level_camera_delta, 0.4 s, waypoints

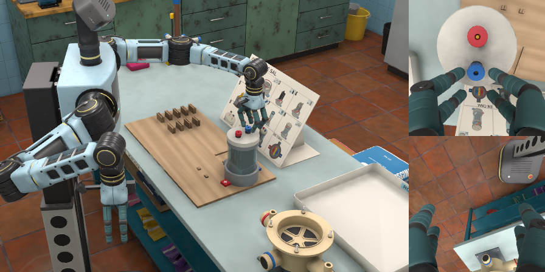R -223 930 1062, 0 100 0, -10 0 100, 112, tips 19 -66 131, 19 66 131, -19 66 131, -19 -66 131. L 175 1019 1692, 0 100 0, -63 0 78, 31, tips 19 23 131, 19 -24 132, -19 -23 131, -19 23 131. Base. Camera 1248, 0 53 85, 100 0 0

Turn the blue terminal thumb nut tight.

R500500500500500500500t500500500i500500500m500500500r500500500 L499500500500500500496t500495500i500506500m500502500r500498500 B500500500
